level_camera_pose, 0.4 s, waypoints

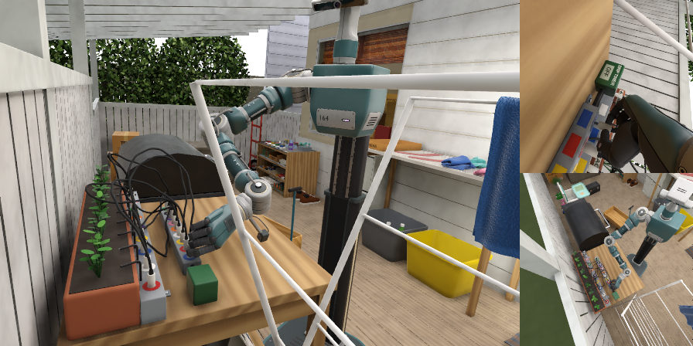R -153 364 680, -91 42 -3, 5 3 -100, 2, tips 18 35 106, 18 58 107, 7 45 63, -10 43 56, -22 42 50. Base. Camera 421, 2 25 97, 100 -6 0
R462591420409542497505503400002t500500500i500500500m500500500r500500500l500500500 B500500500

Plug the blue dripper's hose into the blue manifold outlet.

R462593421409542497505503400000t502513493i502488494l501499500
